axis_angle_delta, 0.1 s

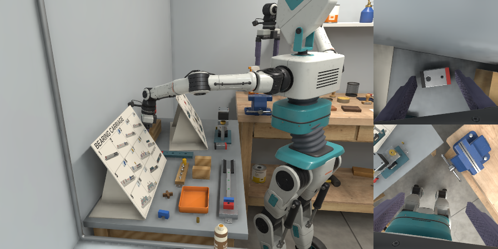R 302 -37 387, 0 0 -100, 0 -100 0, 128. L 474 639 30, 9 19 -98, 90 -44 0, 80. Base. Camera -731 1249 623, 76 -55 -34, -59 -80 -2

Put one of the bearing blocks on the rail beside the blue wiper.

right position: 0.0 0.0 0.0
left position: 0.0 0.0 -0.4; rotation: 0.35 -0.93 0.13 0.1
base: 0.0 0.0 0.0
